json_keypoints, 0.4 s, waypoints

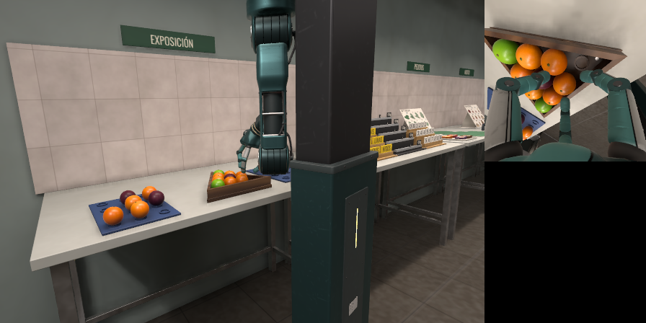R 337 -131 91, 20 15 -97, -98 5 -20, 56, tips 0 -37 152, 31 18 152, -31 18 152. Base. Camera -437 603 323, 72 -66 -19, -68 -73 -4
{"arm": {"points": [312.4, -148.1, 206.9, 374.2, -132.4, 98.4, 299.8, -128.7, 83.2], "thumb": [0.0, -36.6, 151.8], "index": [31.3, 18.1, 152.2], "middle": [-31.3, 18.0, 152.2]}, "base": [0.0, 0.0, 0.000]}

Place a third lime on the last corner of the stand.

{"arm": {"points": [346.2, -285.9, 225.9, 402.6, -279.6, 113.1, 325.6, -292.2, 101.4], "thumb": [0.0, -37.6, 151.8], "index": [33.0, 18.7, 152.1], "middle": [-33.0, 19.3, 152.2]}}
